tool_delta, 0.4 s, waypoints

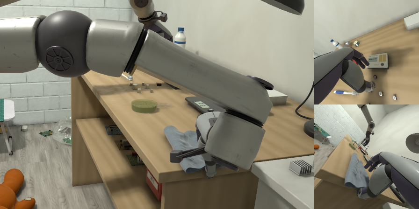R 128 349 756, 11 84 54, -7 -53 84, 70, tips 17 8 137, 26 95 138, 6 93 138, -16 94 134. L 27 273 1350, -1 100 -2, -59 -2 -81, 55, tips 17 -16 137, 26 -87 138, 5 -87 138, -15 -88 134. Camera 368, 2 31 95, 100 -6 0

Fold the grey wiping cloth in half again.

R499501491500500500489t500506500i500494500m500492500r500492500 L500500500500500500499t500500500i500500500m500500500r500500500
